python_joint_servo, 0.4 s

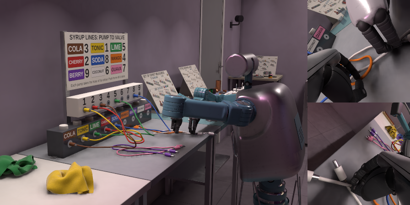R joints 89 31 -67 123 81 -71 -4, 424 -3 20, 9 2 -100, 0 100 2, 0, tips 15 44 122, 23 55 125, 6 53 123. L joints 119 45 -101 126 70 -53 37, 494 80 17, 8 4 -100, -61 79 -2, 0, tips 17 -42 106, 18 -58 107, 7 -44 65. Torso joints 149. Base. Camera -223 1762 520, 44 -88 -18, -89 -45 0
right.servo_j([1.558, 0.547, -1.177, 2.152, 1.420, -1.232, -0.063])
right.gripper.move(0.000)
right.move_thumb(0.015, 0.044, 0.122)
right.move_index(0.023, 0.055, 0.125)
right.move_middle(0.006, 0.053, 0.123)
left.servo_j([2.082, 0.781, -1.764, 2.204, 1.219, -0.921, 0.643])
left.gripper.move(0.000)
left.move_thumb(0.017, -0.042, 0.106)
left.move_index(0.018, -0.058, 0.107)
left.move_middle(0.007, -0.044, 0.065)
torso.move(0.149)
base.move(0.000, 0.000, 0.000)

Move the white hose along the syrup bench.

right.servo_j([1.556, 0.548, -1.178, 2.152, 1.419, -1.231, -0.064])
right.move_thumb(0.015, 0.042, 0.124)
right.move_index(0.024, 0.054, 0.125)
right.move_middle(0.006, 0.054, 0.124)
left.servo_j([2.240, 0.934, -1.650, 2.270, 1.478, -0.996, 0.509])
left.gripper.move(0.001)
left.move_thumb(0.019, -0.050, 0.102)
left.move_index(0.019, -0.050, 0.104)
left.move_middle(0.007, -0.045, 0.063)
